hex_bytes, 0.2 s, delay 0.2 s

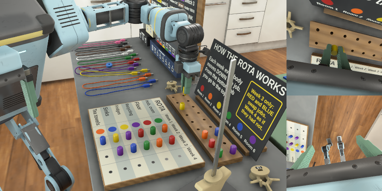R -247 264 356, 0 100 0, -69 0 -72, 110. L 154 483 865, 0 100 0, 29 0 -96, 16. Base. Camera 1307, -1 51 86, 100 1 0

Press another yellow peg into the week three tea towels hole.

8008008008008008000005B59587EB800800800FEE800800800
